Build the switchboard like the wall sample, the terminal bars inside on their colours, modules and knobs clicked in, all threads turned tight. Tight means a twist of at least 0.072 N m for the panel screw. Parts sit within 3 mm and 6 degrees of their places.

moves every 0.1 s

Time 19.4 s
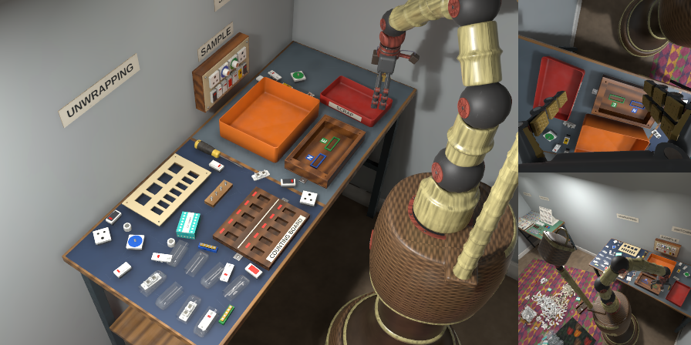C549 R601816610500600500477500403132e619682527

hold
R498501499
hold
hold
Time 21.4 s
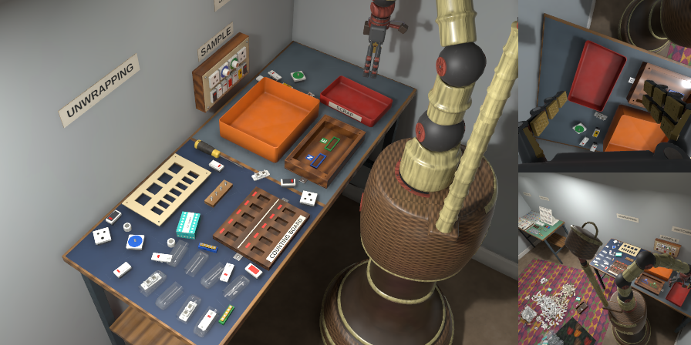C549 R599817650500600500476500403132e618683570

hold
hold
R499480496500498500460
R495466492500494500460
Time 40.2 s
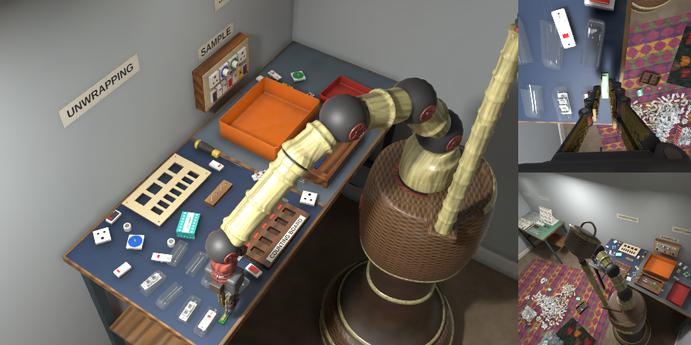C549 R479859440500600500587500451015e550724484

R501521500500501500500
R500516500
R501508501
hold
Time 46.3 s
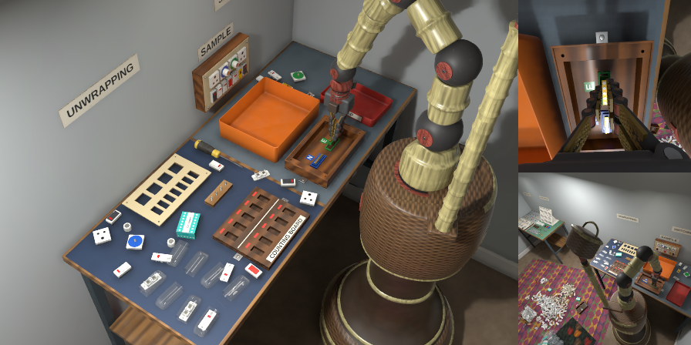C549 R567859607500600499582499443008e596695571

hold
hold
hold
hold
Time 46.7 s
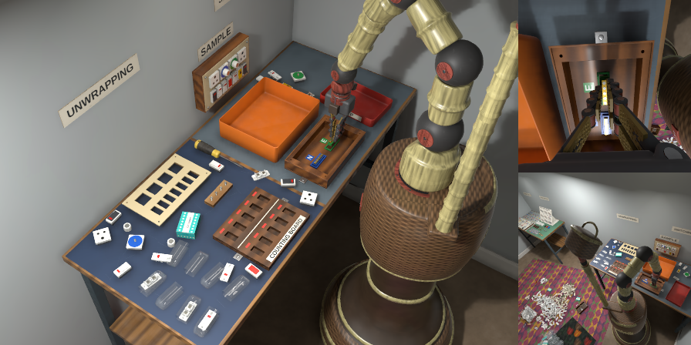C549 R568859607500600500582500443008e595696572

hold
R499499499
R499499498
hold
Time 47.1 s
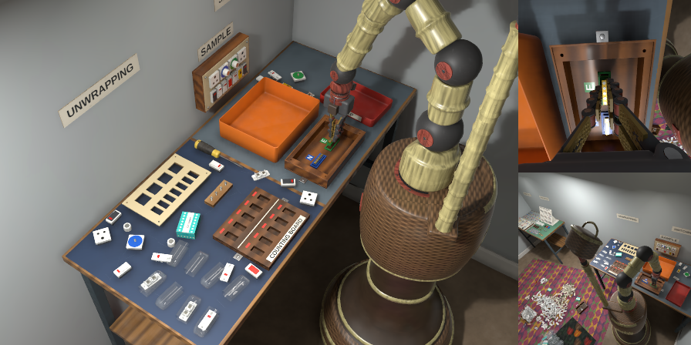C549 R567859607500600500582500443008e595696572

hold
hold
R501504499500499500500
R501509499
R501510499501499500500
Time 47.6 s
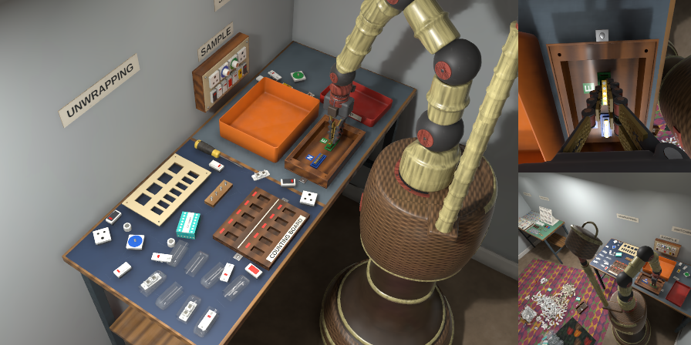C549 R567862607500600499583500444008e594697573

R500505500
R501503499
R501502499
hold
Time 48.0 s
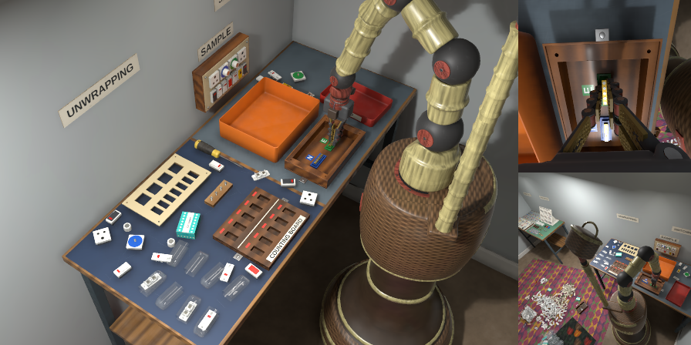C549 R567864607500600500583500445008e593699574

R500499500
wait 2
R500499499500500500510
R501499499500500500507
hold
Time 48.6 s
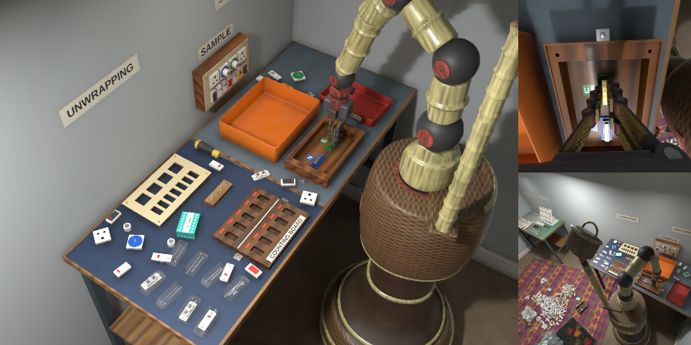C549 R567864607500600500583500445008e593699575

R501499499
hold
hold
hold
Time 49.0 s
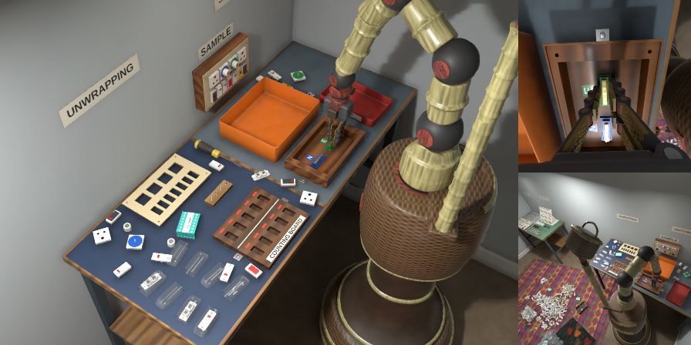C549 R567864607500600500583500445015e593699575

hold
R501492499
R501480499
R500469499
R501464498
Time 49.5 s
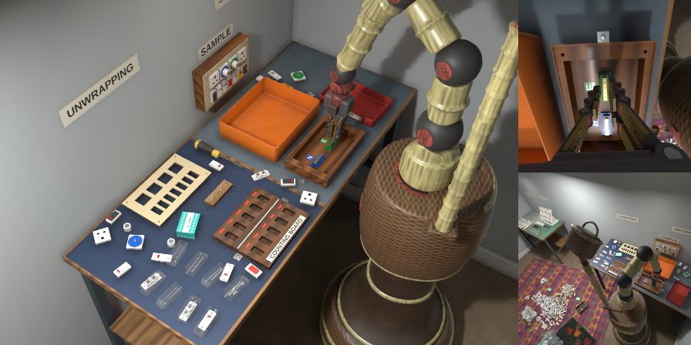C549 R567858607500600500583500445015e596695571

R501470499
R501483499
hold
hold
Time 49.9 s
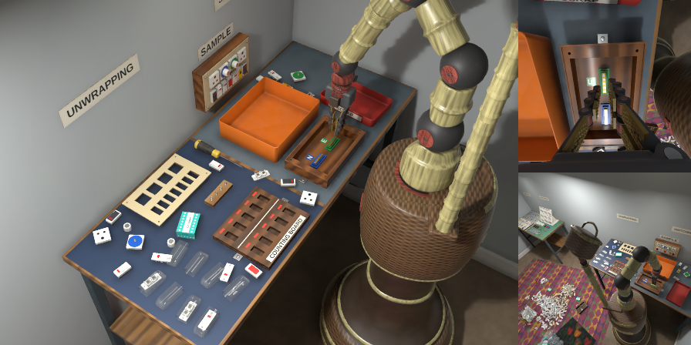C549 R567850607500600500583500445015e600690566

hold
hold
hold
hold
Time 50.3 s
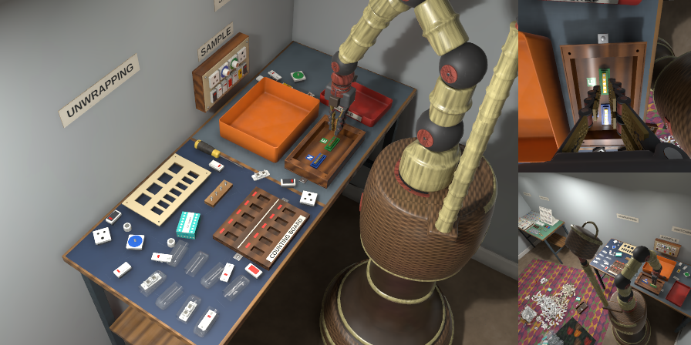C549 R567850607500600500583500445015e600690566

R502498499
hold
hold
hold
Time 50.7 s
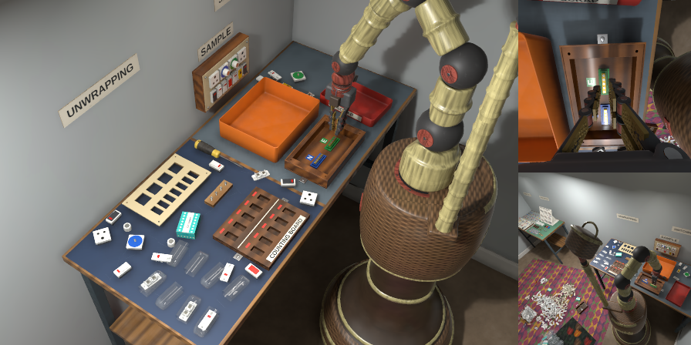C549 R568850607500600500583500445015e600690566

R499482498500500500540
R495468496500500500540
R476467489500500500540
R456481480500500500540
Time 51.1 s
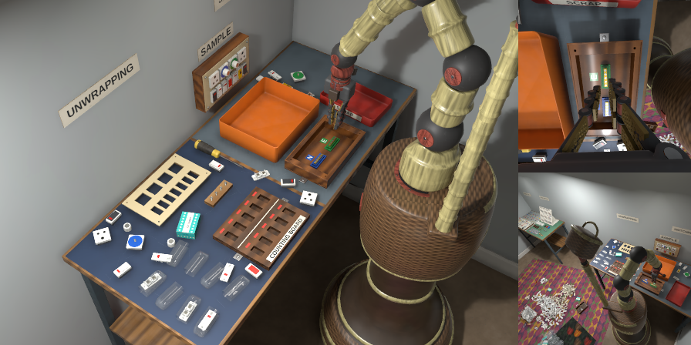C549 R564842605500600500583500444015e603686560

R441493475500500500540
R437498474500500500540
R438500473499500501540
R439499474499500501540
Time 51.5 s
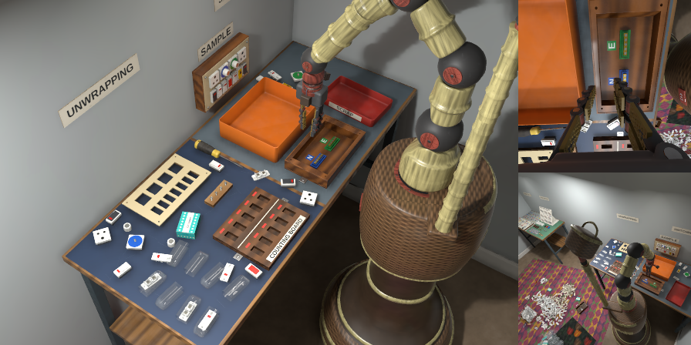C549 R540840595501600501583500444039e592688557

R440499474499500501540
R439499474499499501540
R438500473499499501540
R437500474500500502537
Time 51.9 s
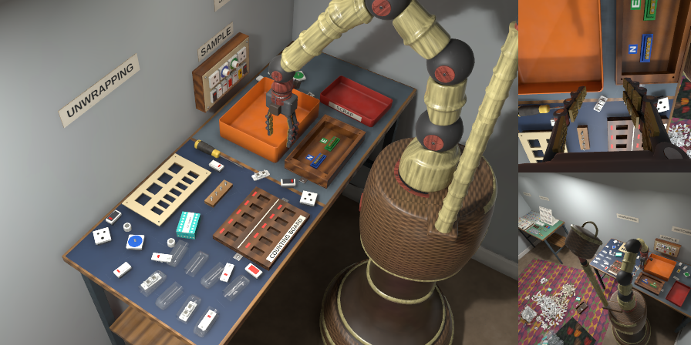C549 R516840585501600500584499445074e578693555

R438500474
R439500474
R439499474499500501500
R439500474
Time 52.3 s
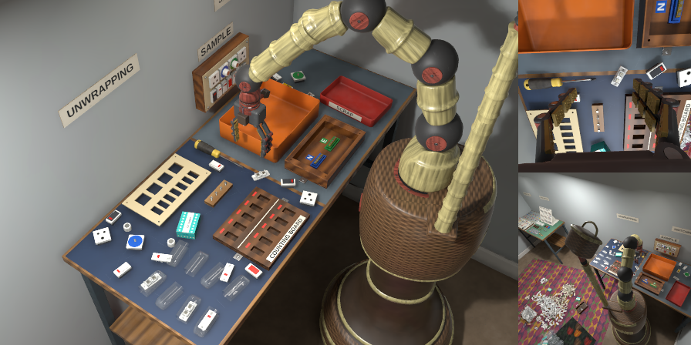C549 R491841574501600501583500444102e564700551

R438500475
R439500475
R439499475
R440499475
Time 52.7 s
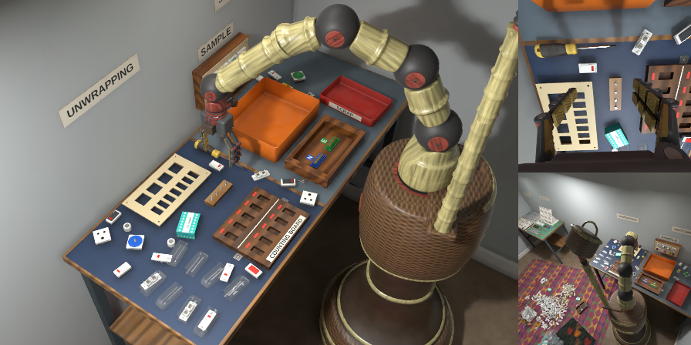C549 R466841564501600500583499444102e549710547

R440500475
R440502475
R445513478
R455526482
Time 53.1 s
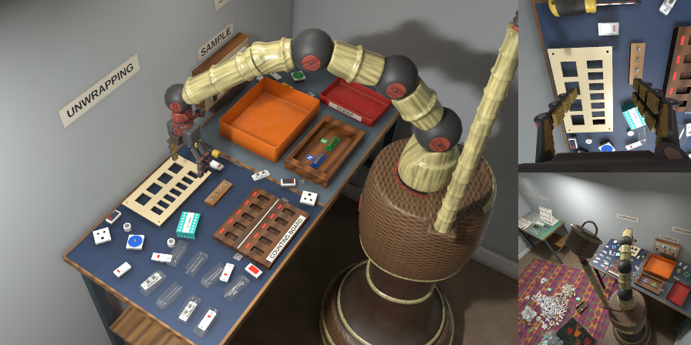C549 R442843554501600501583499444102e534725543

R474536489
R490535496
R500522500
hold
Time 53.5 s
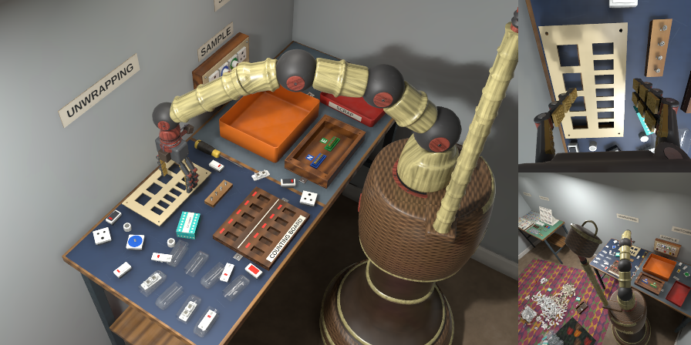C549 R435856551501600500583499445102e528737541

R501498501
hold
hold
hold
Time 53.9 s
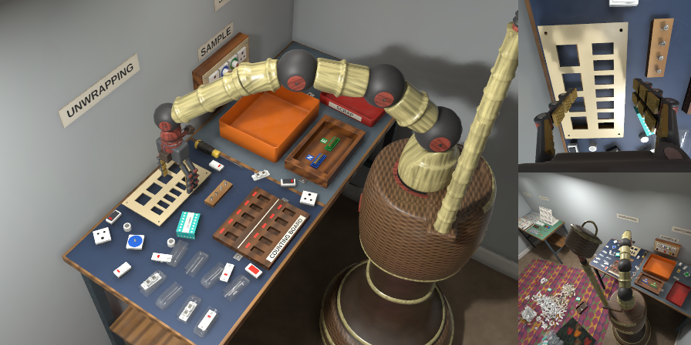C549 R435856551500600500583500445102e528737541

hold
R502498503
hold
hold
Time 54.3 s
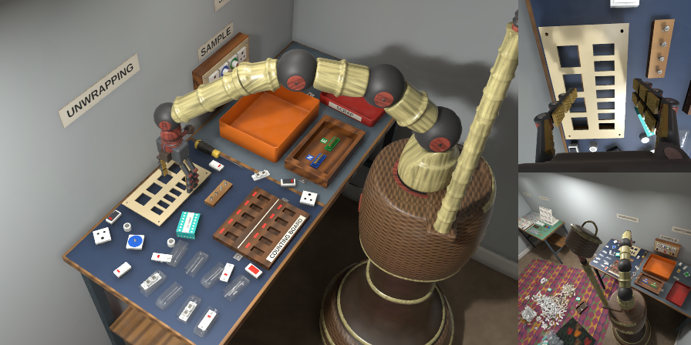C549 R435856551500600500583500445102e528737542

hold
R501508500
R501517499
R502522499
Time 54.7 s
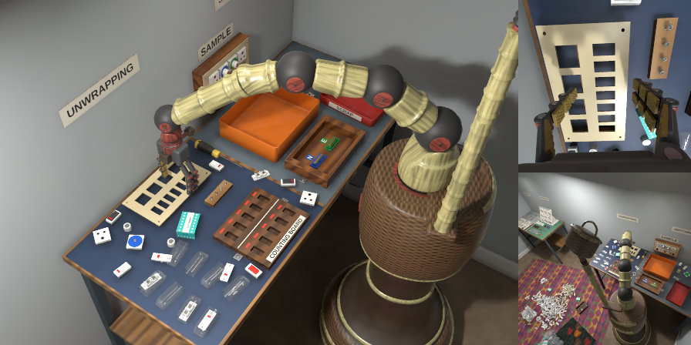C549 R435860551500600500583500445102e527739542

R501517500
R501509501
hold
hold
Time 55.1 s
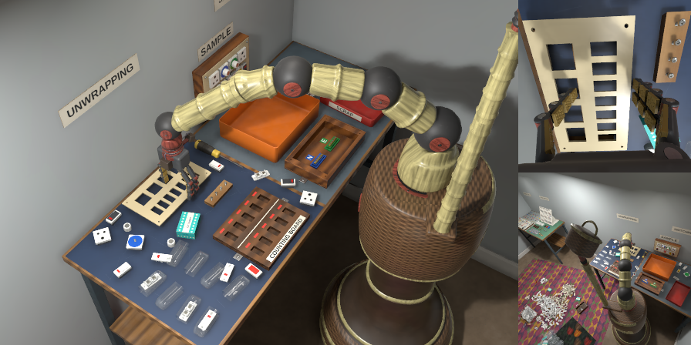C549 R435865551500600500583500445102e526742542

hold
hold
R501498500500501500460
R501498500500501500460
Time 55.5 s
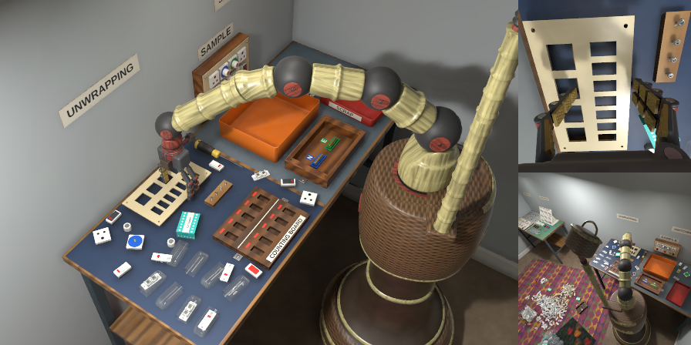C549 R435865551500600500583500444102e526742542

R502498500500500500460
hold
hold
R501498501500500500460
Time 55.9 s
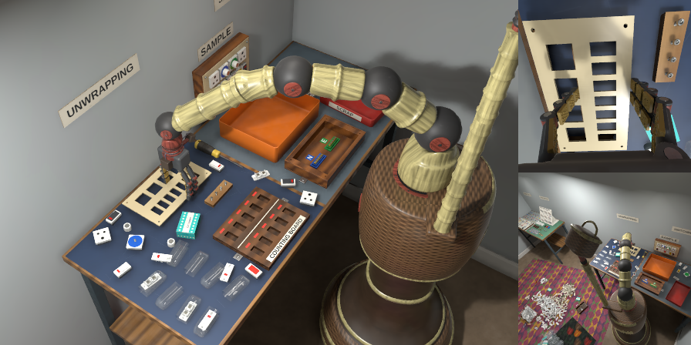C549 R435865551500600500583500444093e526742542

R501498501500500500460
R501498501500500500490
R501498501500500500490
R502498501500500500490
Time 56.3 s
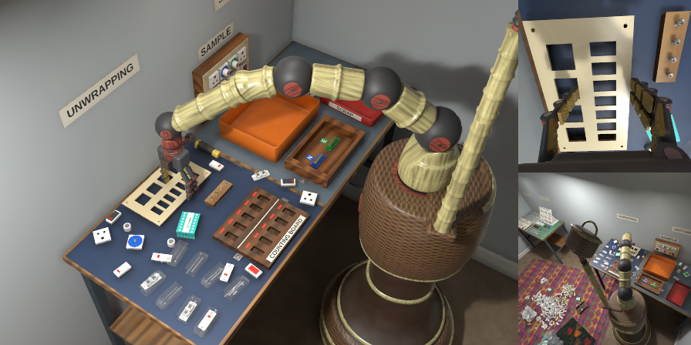C549 R435865551500600500583500444093e526742542

R502489500
R502473500
R503453501
R508439502
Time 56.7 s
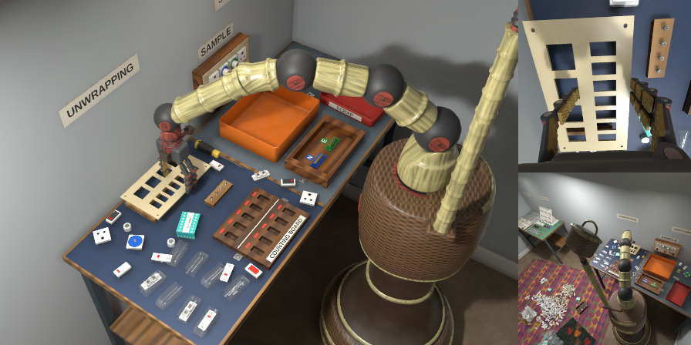C549 R435854551500600501583500444093e528736542

R522443506
R540459511
R557479516
R563490518
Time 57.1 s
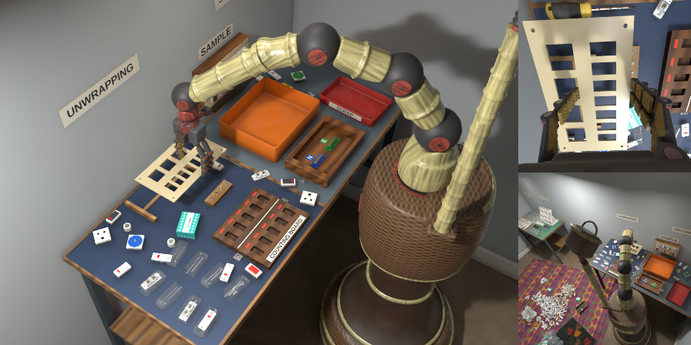C549 R452840556499600500583501444093e540718543

R565496518
R566499517
R566500517
R566499517
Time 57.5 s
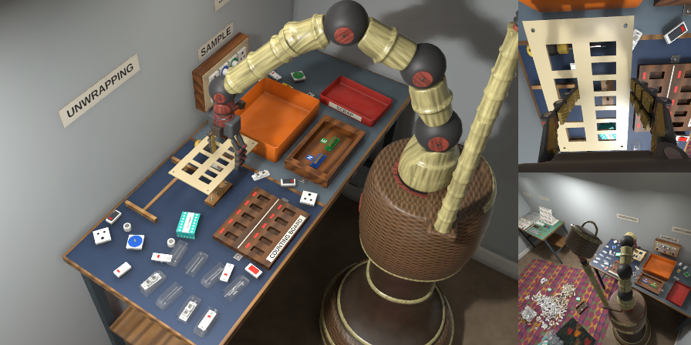C549 R478840563499600500583501444093e556704546

R566499518
R565498518
R566499518
R565498518
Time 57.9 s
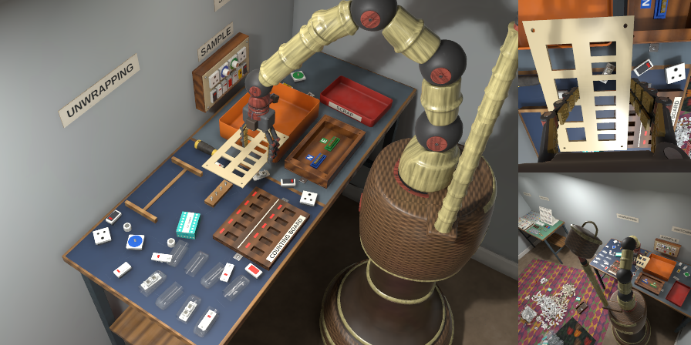C549 R504840570500600500583500444093e571695548

R566499517
R565499517
R565499518
R565499518
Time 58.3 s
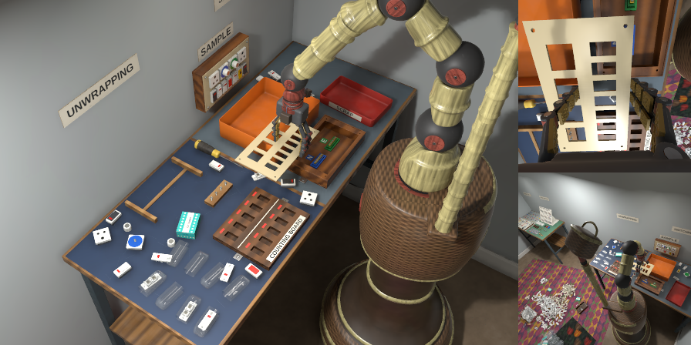C549 R530840577499600500583500444093e586689550

R566499518
R566499518
R566498518
R565498518
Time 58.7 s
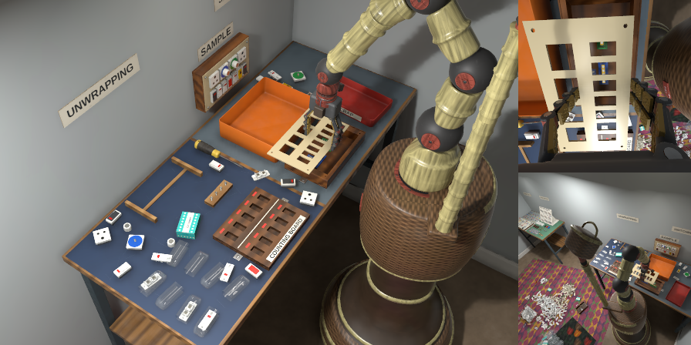C549 R556840584499600500583500444093e601685550

R562506516
R557518515
R543529511
R522534507
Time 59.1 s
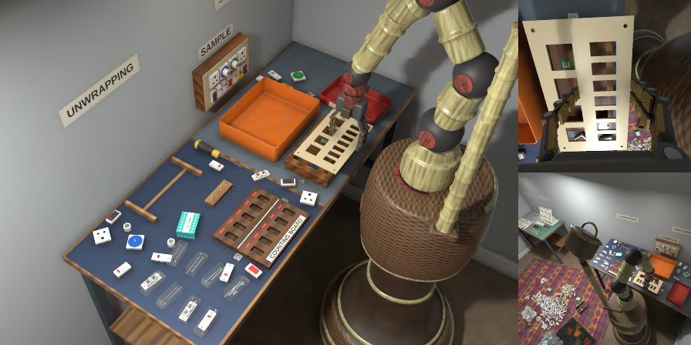C549 R576848589500600499583500444093e607685553

R507529502
R501515500
hold
hold
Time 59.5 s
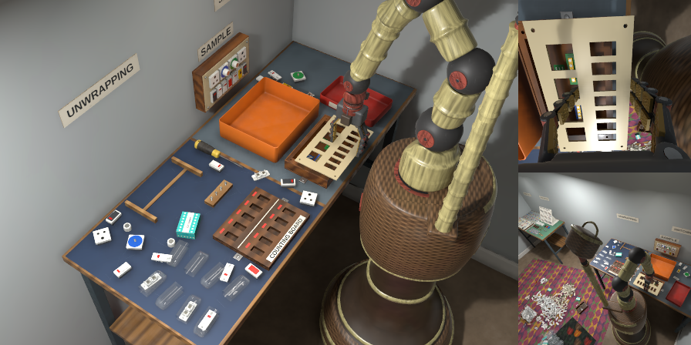C549 R576855589501600500583500444093e603689559

hold
hold
hold
R499499500
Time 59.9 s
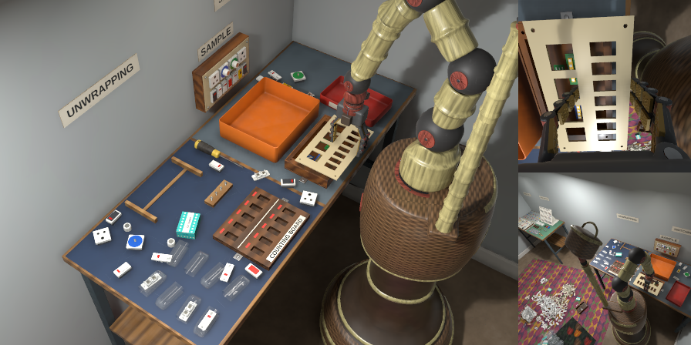C549 R576855589501600500583500444093e603689559

R499499499500500501500
hold
R501498499
hold
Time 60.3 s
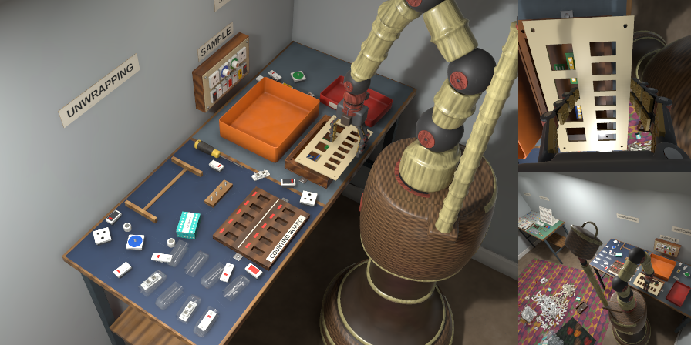C549 R576855589500600500583500444093e603689559

hold
R492500506498500499500
R484502512497500498500
R483504513496500498500
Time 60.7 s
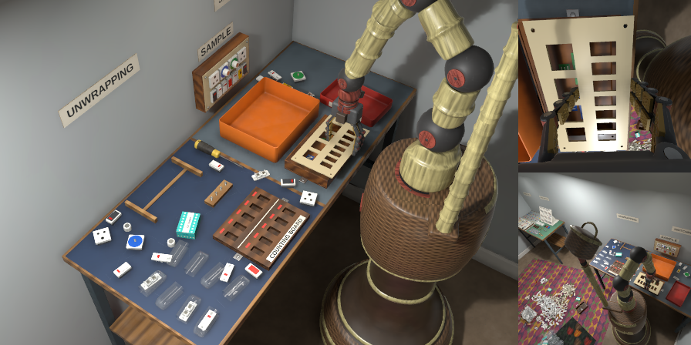C549 R572856592502600497583497444093e600691562

R489504508
R496503503499500500500
R500502500
R500501501
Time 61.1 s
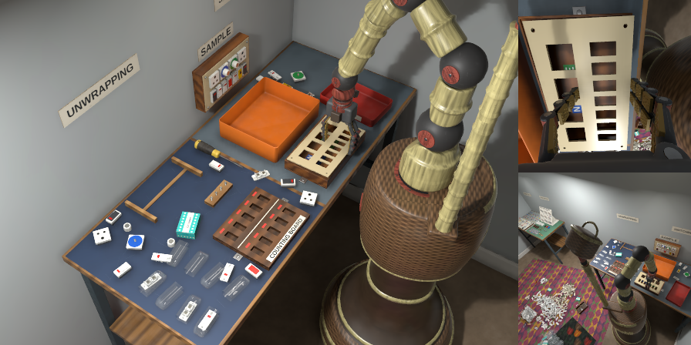C549 R570858594503600495583495444093e596693565

R499500503
R499499504
R500498504
R500499502501500500500
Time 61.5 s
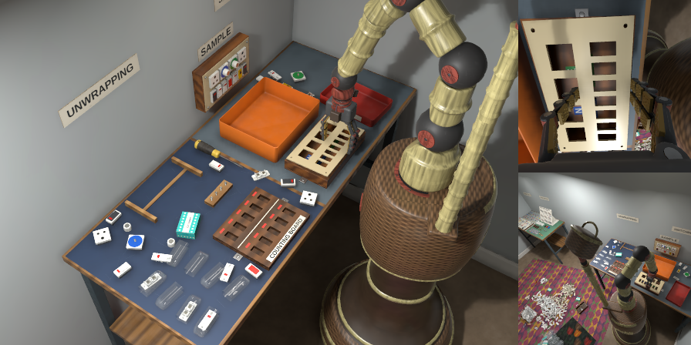C549 R569858595503600495583495445093e596694566

R500500501
R500501501502500500500
R500501501
R500500500501500501500
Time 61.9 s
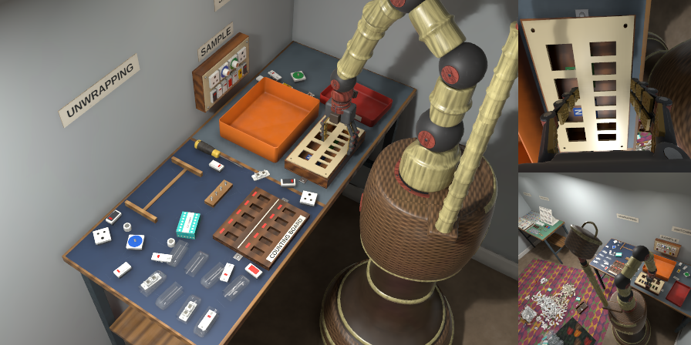C549 R569859595504600498583496444093e595694566

R500499499
hold
hold
hold
R500499500500500500510
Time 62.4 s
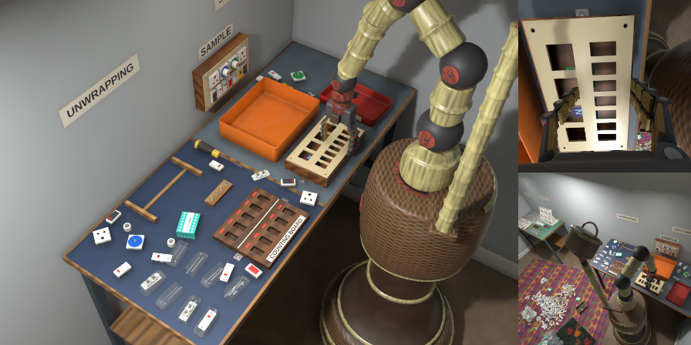C549 R569859595503600498583496444093e595694566

R500499500500500500509
hold
hold
hold
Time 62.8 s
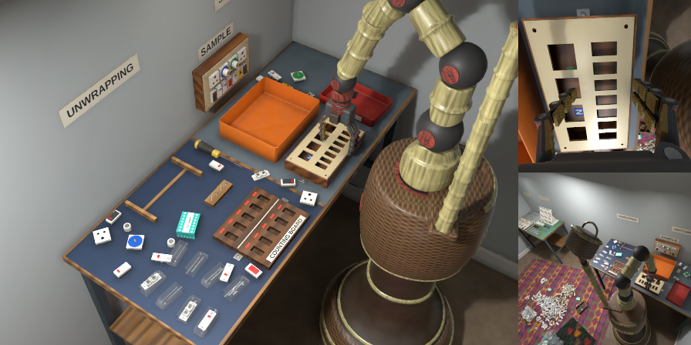C549 R569859595503600498583496444102e595694566

hold
R502496499
R501485499501500502500
R501475499502500503500
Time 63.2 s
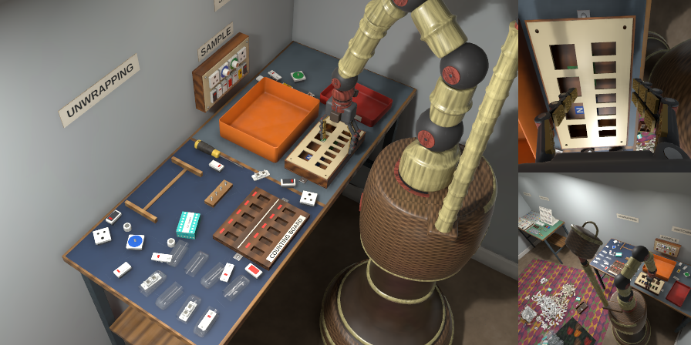C549 R568856595501600499583498444102e596693565

R501478499
R501490498501500501500
hold
R500500500
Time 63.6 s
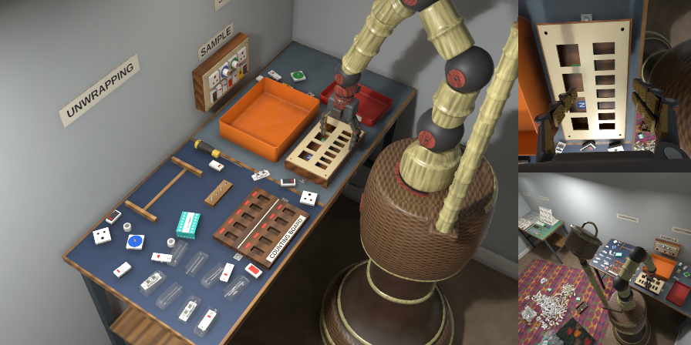C549 R569852595500600500583500444102e600690560

hold
hold
hold
R502498498
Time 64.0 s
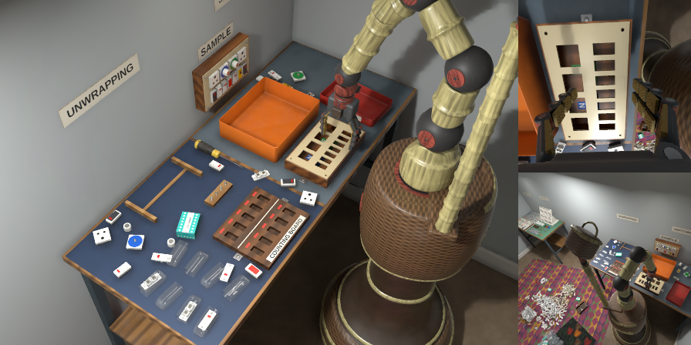C549 R569852595500600500583500444102e600690561

R502498498
R502498499
hold
hold
hold
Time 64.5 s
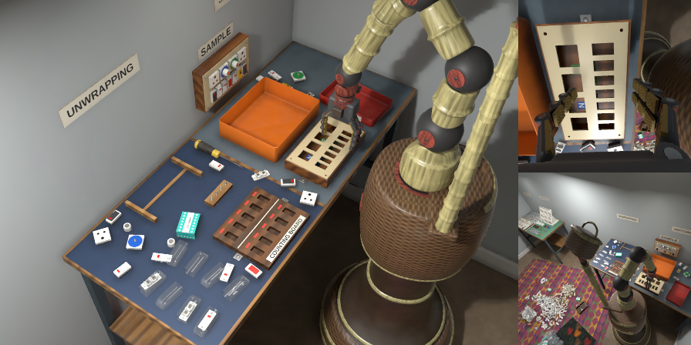C549 R569852595500600500583500444102e601689560

R500482499500500500460
R496467496500500500460
R477466487500500500460
R457479476
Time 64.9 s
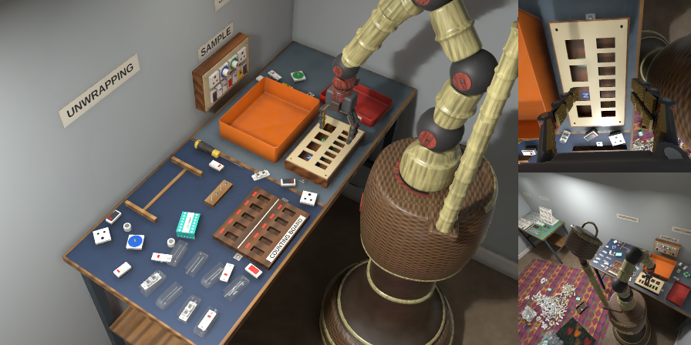C549 R564842592500600500583500444094e605685554

R442491470499500500460
R437497469499500500460
R438500468499500501460
R439499468499499501460
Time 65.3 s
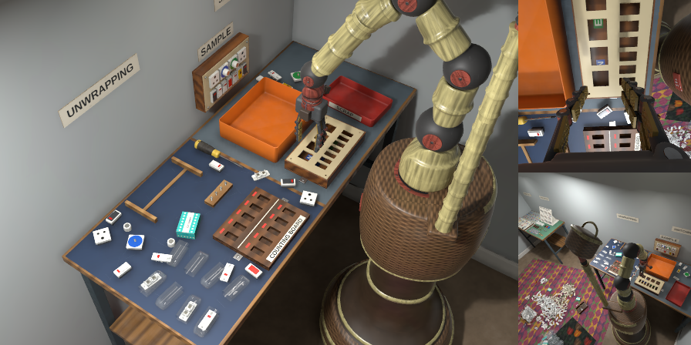C549 R539841580501600501583499444059e594687551

R440498468499499502460
R439499468499499501462
R439499468
R439500468
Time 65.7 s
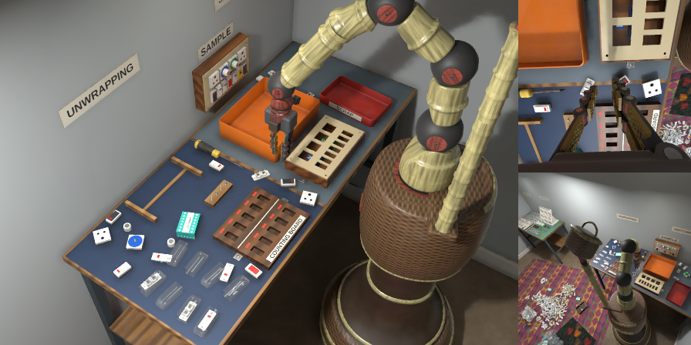C549 R515841567502600501583499445023e580691547

R439499468
R439499468
R439498468
R440499469
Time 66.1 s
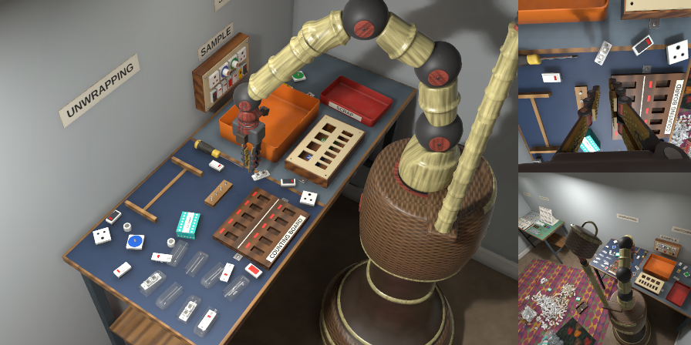C549 R491841554502600500583499445017e566698543

R439499469
R440501469
R444510471
R451521475
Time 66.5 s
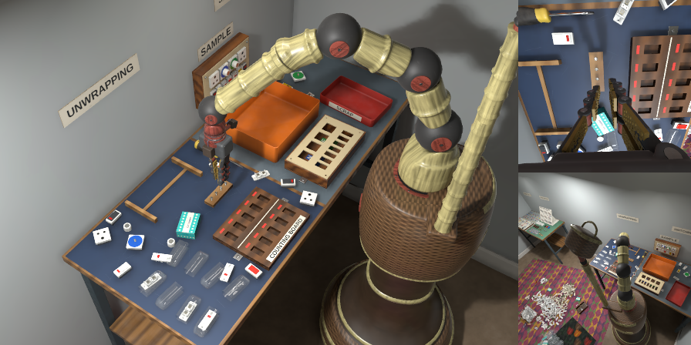C549 R467844542502600500583499445017e551708537

R469532484
R486534493
R499523499
R502508501
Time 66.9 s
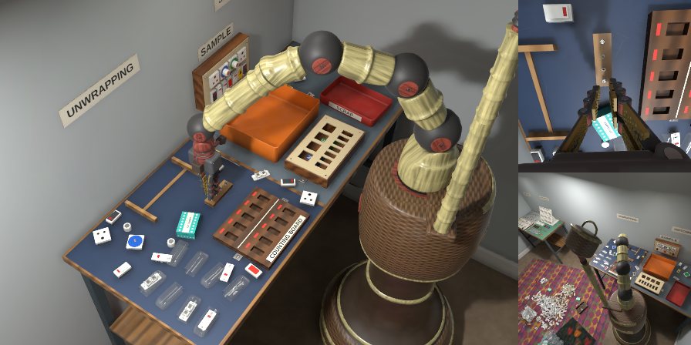C549 R461856539501600500583499445017e541718535

R502499501500500502500
hold
hold
hold
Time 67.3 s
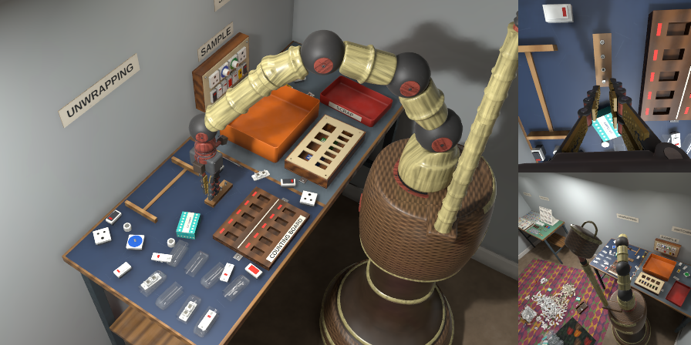C549 R461856539500600500583500445017e542718535

hold
hold
R501497502
hold
hold
